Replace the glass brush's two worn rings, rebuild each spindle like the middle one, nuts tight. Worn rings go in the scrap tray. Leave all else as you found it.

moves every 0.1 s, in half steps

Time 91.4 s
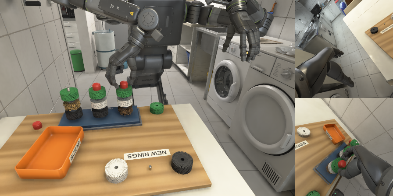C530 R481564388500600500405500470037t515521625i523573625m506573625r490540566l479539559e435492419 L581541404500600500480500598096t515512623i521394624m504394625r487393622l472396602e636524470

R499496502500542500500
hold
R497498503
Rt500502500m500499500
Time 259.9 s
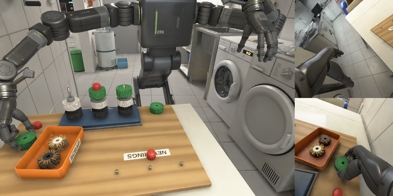C530 R406596351534594499497500400032t515514624i515579625m506544567r490540560l479539554e406524447 L595541402500600500480500598096t515512623i521394624m504394625r487393622l472396602e650525468

R504450505m500500497r500501497l500501498
R510424511
R518410521
R530406534m500501498r500501499l500501499
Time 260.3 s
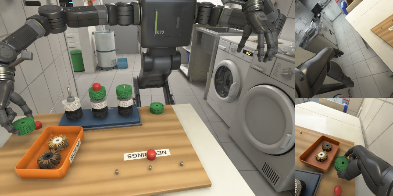C530 R407583353534594499496500400032t515514624i515579625m506544565r490541557l478540552e401518453 L595541402500600500480500598096t515512623i521394624m504394625r487393622l472396602e650525468

R543414545
R553426556
R559436562r499501499l500501499
R563440567
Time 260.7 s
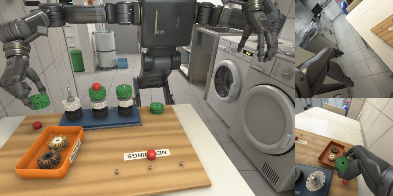C530 R419566366534594498496499400033t515514624i515579625m506545563r490542556l478542551e395515467 L595541402500600500480500598096t515512623i521394624m504394625r487393622l472396602e650525468

R565442569
R563444569
R560450564
R546474548e495512529 Le500498500
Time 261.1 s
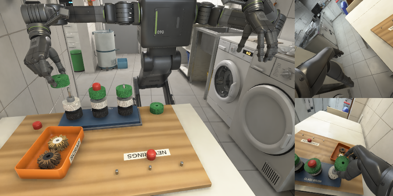C530 R431555379534594498496499400033t515514624i515579625m506545563r489542556l478542551e392516479 L595541403500600500480500598096t515512623i521394624m504394625r487393622l472396602e650525468

R528500526
R514508510
hold
R503498501
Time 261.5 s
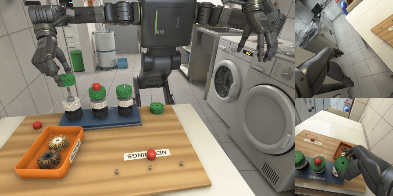C530 R434557382534594499496500400033t515514624i515579625m506545563r489542556l478542551e392517481 L595541402500600500480500598096t515512623i521394624m504394625r487393622l472396602e650525468

hold
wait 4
R502498499
hold
R503498501
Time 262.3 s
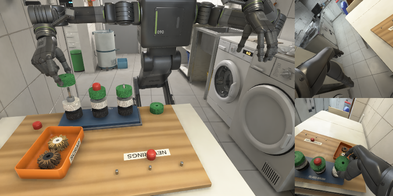C530 R434557381534594499497500400033t515514624i515579625m506545563r489542556l478542551e392517481 L595541402500600500480500598096t515512623i521394624m504394625r487393622l472396602e650525468

hold
hold
R503510501
R503520501
R503522501
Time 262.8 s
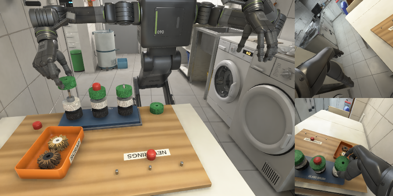C530 R434560381534594499497500400033t515514624i515579625m506545563r489542556l478542551e392517481 L595541402500600500480500598096t515512623i521394624m504394625r487393622l472396602e650525468

R503514501
R503506501t500515498r500501500
hold
hold
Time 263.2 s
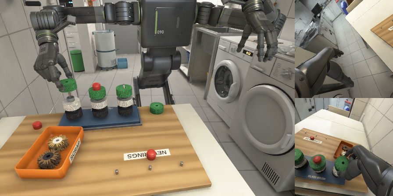C530 R434562381534594499497500400033t514514624i515579625m506545563r490543556l478542551e392517481 L595541402500600500480500598096t515512623i521394624m504394625r487393622l472396602e650525468

R501520502
R501540502
R501542502
R503530501
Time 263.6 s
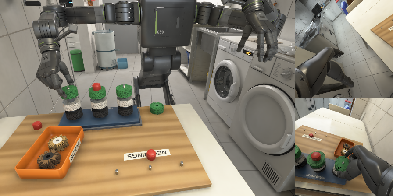C530 R434568381534594499497500400033t514514624i515579625m506545563r490543556l478542551e392517480 L595541402500600500480500598096t515512623i521394624m504394625r487393622l472396602e650525468

R503514501
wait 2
Rt501511499i501489499
R503496501t500504500i500496500
R503494501t500499500i500501500
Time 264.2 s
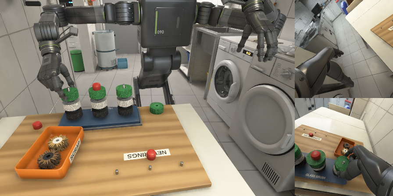C530 R434570381534594499497500400034t514513624i515580625m506545563r490543556l478542551e392517480 L595541402500600500480500598096t515512623i521394624m504394625r487393622l472396602e650525468

R503488501t500499500i500501500
R501470502t500498500i500502500
R503450501t500498500i500502500
R513426494t500495500i500505500m500500502r500499501l500499501
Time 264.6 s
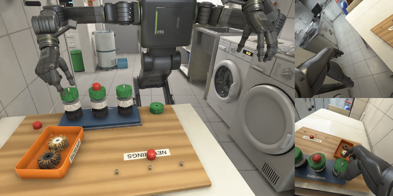C530 R434565381534594499496500400037t514511624i515582625m506545563r490543556l478542551e392517481 L595541402500600500480500598096t515512623i521394624m504394625r487393622l472396602e650525468

R527418487500498500500t500492500i500508500m500499505r500498504
R553446469498488507500t501494500m500500506r500499503l500499504
R578484455496478514500m500500506r500499507l501497505
R593508445496474514500m500500506l501498506
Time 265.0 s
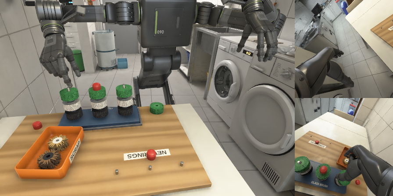C530 R446555374528596501507498400048t515504624i515589625m506544570r490541562l478539555e394514471 L595541403500600500480500598096t515512623i521394624m504394625r487393622l472396602e650525468

R595518445496476512500m500499505
R593522445496476512500r500500502l501501503e540480406
R594522447496478512500r500500502l501500502e546478411
R592520448496478512500e552482415
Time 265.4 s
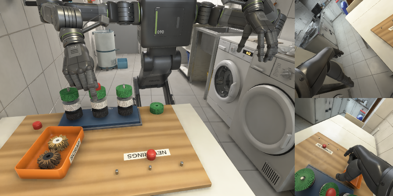C530 R466560362520598502524498403047t515504624i515590625m506543574r490541566l479539559e402510451 L595541402500600500480500598096t515512623i521394624m504394625r487393622l472396602e650525468

R593522450496478514500e559488417
R593520450496478512500e566494419
R594520447494478513500e574496420
R592522448494476513500e580502424
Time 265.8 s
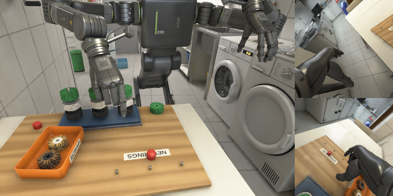C530 R485565351510599502540498409047t515504624i515590625m506543574r490541566l479539560e416508433 L595541402500600500480500598096t515512623i521394624m504394625r487393622l472396602e650525468

R591526450494476515500e585506431
R584536455496476512500e585512440
R577548459496478512500
R555568469496486508500
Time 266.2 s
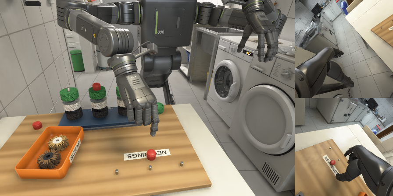C530 R502574341500600501555501417047t515504624i515590625m506543574r490541566l479539560e435511420 L595541402500600500480500598096t515512623i521394624m504394625r487393622l472396602e650525468

R537578479
R516570490
R506548498
R500522500
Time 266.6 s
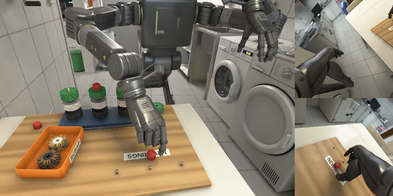C530 R505588339500600500556500417047t515504624i515590625m506543574r490541566l479539560e442519416 L595541402500600500480500598096t515512623i521394624m504394625r487393622l472396602e650525468

hold
hold
R499498503
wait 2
R499498503
R497498503
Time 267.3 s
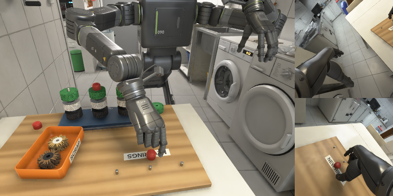C530 R505588339500600500556500417047t515504624i515590625m506543574r490541566l479539560e442519416 L595541402500600500480500598096t515512623i521394624m504394625r487393622l472396602e650525468

hold
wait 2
Rt500499500i501501500m500500501
Rt500496501i503505501m499501512
Rt500490500i505511500m499512533
